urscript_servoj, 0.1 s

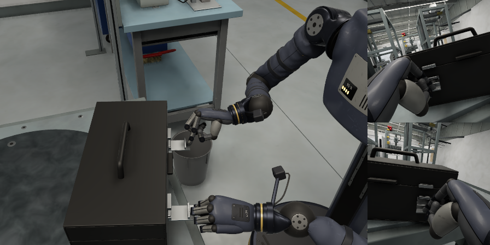R joints 16 31 -46 130 -32 -77 93, 524 -127 94, 70 23 -68, 68 -51 52, 0, tips 21 44 80, 17 47 124, 6 43 74, -10 40 66, -22 38 60. L joints 25 41 -42 113 -1 -28 70, 589 95 96, 54 -53 -65, -75 4 -66, 0, tips 22 -44 80, 18 -47 124, 6 -44 74, -10 -40 66, -22 -38 60. Torso joints 689. Camera 758 515 754, -24 -72 -65, -95 32 0
servoj([0.2854, 0.5324, -0.8055, 2.2629, -0.5670, -1.3413, 1.6217]) # right
rq_move(255) # right
set_thumb([0.021, 0.044, 0.080]) # right
set_index([0.017, 0.047, 0.124]) # right
set_middle([0.006, 0.043, 0.074]) # right
set_ring([-0.010, 0.040, 0.066]) # right
set_little([-0.022, 0.038, 0.060]) # right
servoj([0.4308, 0.7088, -0.7254, 1.9781, -0.0253, -0.4826, 1.2271]) # left
rq_move(255) # left
set_thumb([0.022, -0.044, 0.080]) # left
set_index([0.018, -0.047, 0.124]) # left
set_middle([0.006, -0.044, 0.074]) # left
set_ring([-0.010, -0.040, 0.066]) # left
set_little([-0.022, -0.038, 0.060]) # left
set_torso([0.689])

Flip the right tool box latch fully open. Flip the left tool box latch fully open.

servoj([0.2856, 0.5320, -0.8049, 2.2569, -0.5614, -1.3409, 1.6220]) # right
set_index([0.016, 0.049, 0.125]) # right
set_middle([0.006, 0.044, 0.074]) # right
set_ring([-0.010, 0.040, 0.067]) # right
servoj([0.4331, 0.7052, -0.7307, 1.9652, -0.0219, -0.4783, 1.2242]) # left
set_index([0.017, -0.048, 0.124]) # left
set_middle([0.006, -0.043, 0.075]) # left
